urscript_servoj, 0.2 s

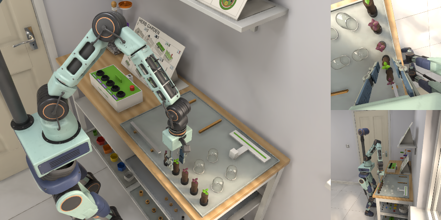R joints 18 37 -36 110 32 43 17, 347 -332 76, 0 1 -100, -100 0 0, 46. Torso joints 409. Base. Camera -151 -935 1058, 44 60 -67, 80 -60 0
servoj([0.3081, 0.6509, -0.6342, 1.9279, 0.5629, 0.7492, 0.2993])
rq_move(170)
set_torso([0.409])
set_base([0.000, 0.000, 0.0000])

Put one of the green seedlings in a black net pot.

servoj([0.2980, 0.6503, -0.6410, 1.9288, 0.5560, 0.7470, 0.3086])
rq_move(211)
